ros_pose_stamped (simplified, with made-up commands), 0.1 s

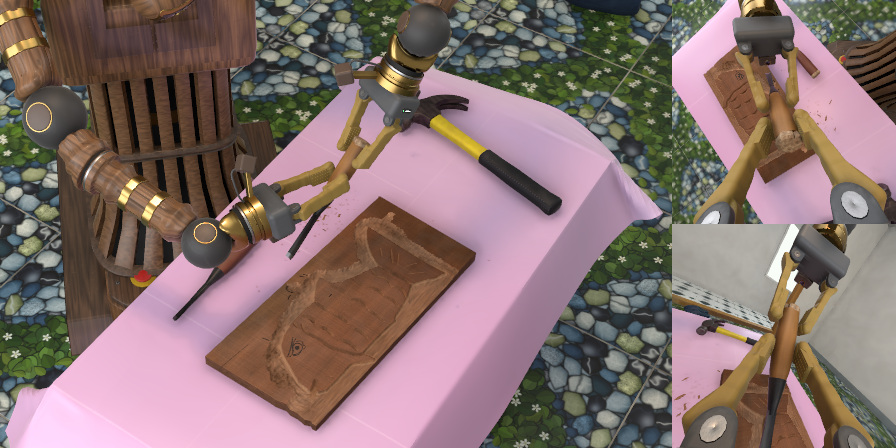R 440 226 192, -33 94 11, 92 29 26, 24. L 421 264 226, 17 -46 -87, -94 -34 0, 26. Camera 1546 -22 1386, -64 15 -75, 20 98 2
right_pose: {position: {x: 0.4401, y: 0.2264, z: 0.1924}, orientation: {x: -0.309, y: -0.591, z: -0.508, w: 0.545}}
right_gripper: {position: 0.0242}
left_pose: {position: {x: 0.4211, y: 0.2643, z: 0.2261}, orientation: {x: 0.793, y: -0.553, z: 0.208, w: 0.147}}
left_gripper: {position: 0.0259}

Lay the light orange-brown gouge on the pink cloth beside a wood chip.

right_pose: {position: {x: 0.4399, y: 0.2268, z: 0.1929}, orientation: {x: -0.309, y: -0.591, z: -0.508, w: 0.545}}
right_gripper: {position: 0.0000}
left_pose: {position: {x: 0.4207, y: 0.2638, z: 0.2260}, orientation: {x: 0.795, y: -0.550, z: 0.209, w: 0.147}}
left_gripper: {position: 0.0600}
